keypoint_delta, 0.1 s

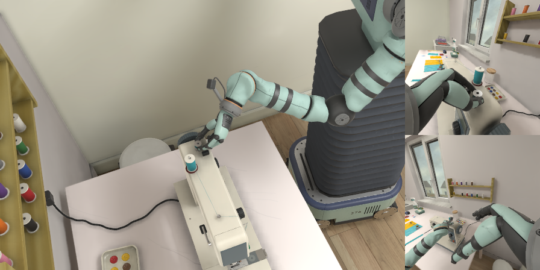R 23 736 1122, 21 65 -73, -91 -13 -38, 81, tips 13 -10 103, 18 89 104, 3 90 105. L -123 1016 722, -80 58 -16, -18 2 98, 6, tips 16 -26 104, 13 -52 105, 6 -37 53. Camera 1298, -9 80 59, 99 11 0

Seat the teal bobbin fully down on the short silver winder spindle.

R500500500499500499499500499 L500504500500500494498500506t499486496i502513496m500500501
